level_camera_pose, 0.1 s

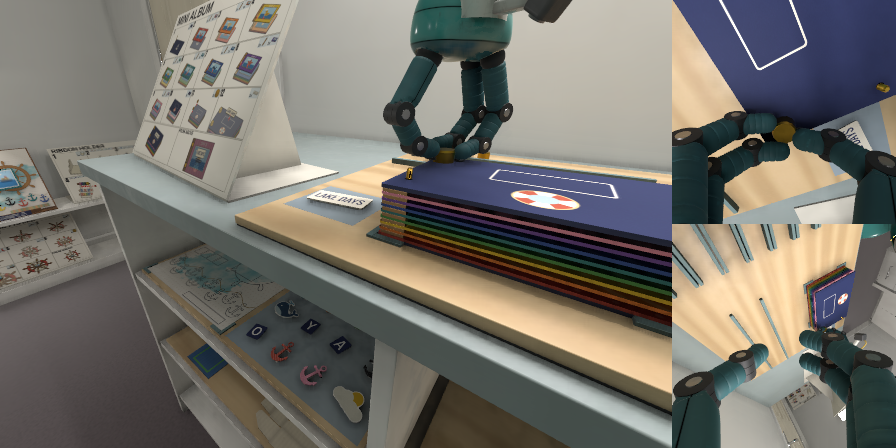R 449 -120 240, -59 80 8, -68 -44 -59, 27, tips 0 -23 145, 12 22 146, -12 21 146. L 106 58 282, 1 100 1, -92 1 -40, 7, tips 0 15 129, 12 -14 132, -12 -2 128. Base. Head 13 25. Camera 897, 0 42 91, 100 0 0
R612470310441580508432456441027t500500500i500500500m500500500 L526515320501600501408501460007t500500500i500500500m500500500 B500500500 E500500

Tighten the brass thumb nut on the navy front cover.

L527515320501600501408501462000t500496498i500506496m500500501
